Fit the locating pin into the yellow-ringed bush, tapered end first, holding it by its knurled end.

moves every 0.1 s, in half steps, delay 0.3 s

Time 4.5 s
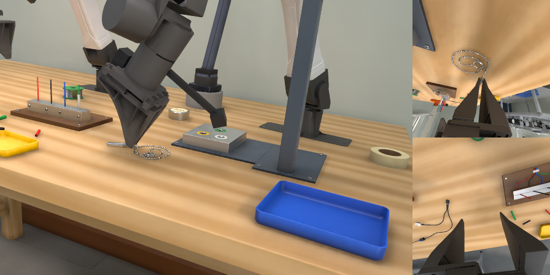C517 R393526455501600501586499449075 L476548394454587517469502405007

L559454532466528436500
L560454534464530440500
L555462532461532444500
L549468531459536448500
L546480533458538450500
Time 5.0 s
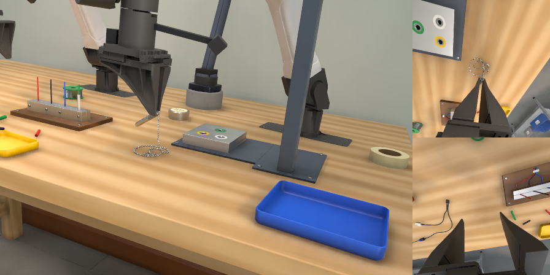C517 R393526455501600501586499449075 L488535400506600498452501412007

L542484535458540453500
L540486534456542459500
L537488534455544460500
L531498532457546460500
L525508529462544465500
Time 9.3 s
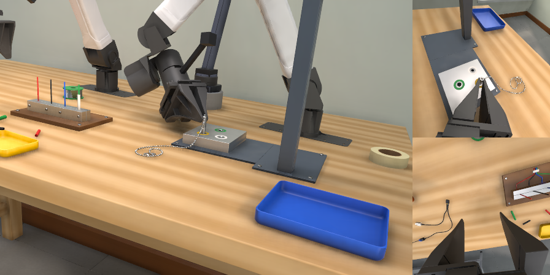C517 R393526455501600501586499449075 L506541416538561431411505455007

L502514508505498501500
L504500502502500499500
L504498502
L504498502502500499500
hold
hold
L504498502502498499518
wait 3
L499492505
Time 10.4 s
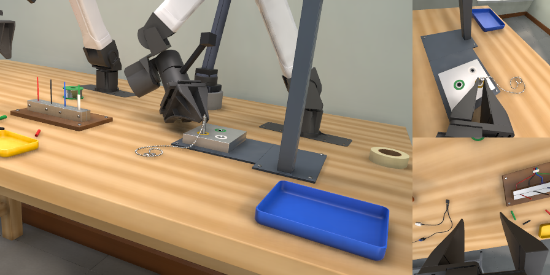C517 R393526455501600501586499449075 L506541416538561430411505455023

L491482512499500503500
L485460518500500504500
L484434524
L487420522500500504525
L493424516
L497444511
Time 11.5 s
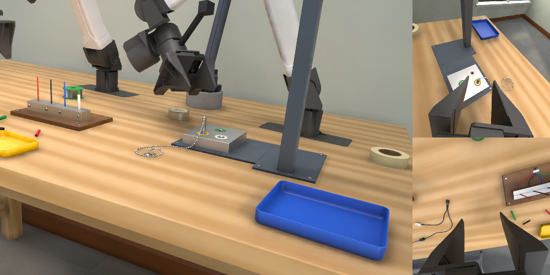C517 R393526455501600501586499449075 L504527420538560430410505456050

hold
hold
hold
hold
hold
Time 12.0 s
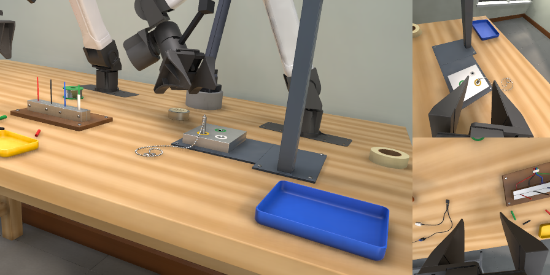C517 R393526455501600501586499449075 L504526420538560430411505456050

hold
hold
hold
hold
hold
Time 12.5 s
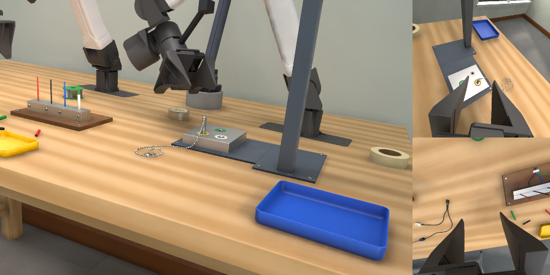C517 R393526455501600501586499449075 L504526420538560430411505456050

done
